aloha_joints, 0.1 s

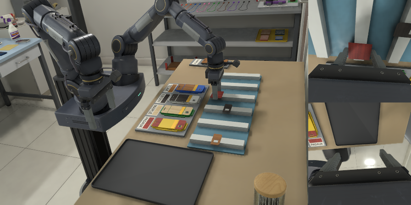R joints 8 2 -23 90 -17 78 -29, 340 -466 228, 0 0 -100, 1 -100 0, 110. L joints -17 57 0 68 -22 63 29, 579 57 35, 0 0 -100, 1 -100 0, 61. Torso joints 483. Base. Camera 866 -1118 712, -40 77 -50, 91 38 -14
[-0.293, 0.991, 0.001, 1.185, -0.383, 1.097, 0.505, 0.56, 0.136, 0.027, -0.401, 1.575, -0.293, 1.362, -0.509, 1.00, 0.483, 0.000, 0.000, 0.000]

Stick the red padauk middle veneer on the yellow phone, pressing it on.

[-0.299, 0.982, 0.003, 1.182, -0.380, 1.112, 0.506, 0.51, 0.136, 0.027, -0.401, 1.575, -0.293, 1.362, -0.509, 1.00, 0.483, 0.000, 0.000, 0.000]
